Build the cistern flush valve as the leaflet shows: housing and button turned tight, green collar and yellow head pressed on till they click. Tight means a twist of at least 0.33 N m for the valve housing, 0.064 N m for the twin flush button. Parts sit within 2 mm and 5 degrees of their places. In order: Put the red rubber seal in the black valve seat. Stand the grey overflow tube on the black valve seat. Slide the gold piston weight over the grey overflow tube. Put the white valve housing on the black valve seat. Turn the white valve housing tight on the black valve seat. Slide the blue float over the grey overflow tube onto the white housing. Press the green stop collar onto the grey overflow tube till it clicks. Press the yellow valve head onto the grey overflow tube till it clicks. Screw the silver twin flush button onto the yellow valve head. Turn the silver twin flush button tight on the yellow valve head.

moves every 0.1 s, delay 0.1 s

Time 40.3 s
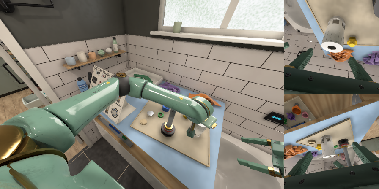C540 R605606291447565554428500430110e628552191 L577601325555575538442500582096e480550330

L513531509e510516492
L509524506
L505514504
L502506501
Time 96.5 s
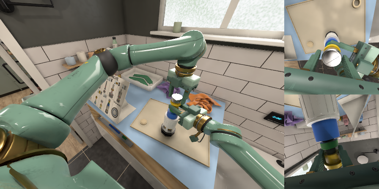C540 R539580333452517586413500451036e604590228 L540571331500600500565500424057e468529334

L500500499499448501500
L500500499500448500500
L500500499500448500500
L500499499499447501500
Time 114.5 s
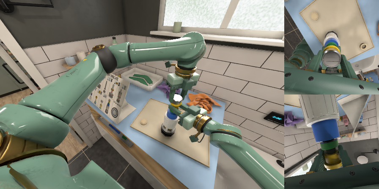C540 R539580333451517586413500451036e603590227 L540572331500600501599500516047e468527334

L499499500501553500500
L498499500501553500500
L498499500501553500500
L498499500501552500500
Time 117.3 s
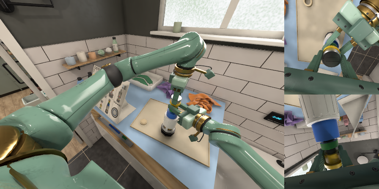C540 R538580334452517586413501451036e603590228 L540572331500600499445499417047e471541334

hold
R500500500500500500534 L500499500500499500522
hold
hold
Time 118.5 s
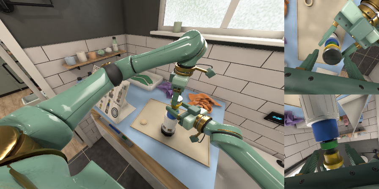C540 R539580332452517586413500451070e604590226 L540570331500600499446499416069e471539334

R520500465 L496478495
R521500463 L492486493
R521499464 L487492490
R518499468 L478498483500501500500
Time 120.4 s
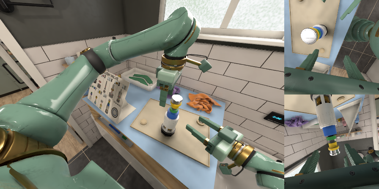C540 R553580307452517586413500451070e617582199 L524560319500600500445500416069e457528336

done
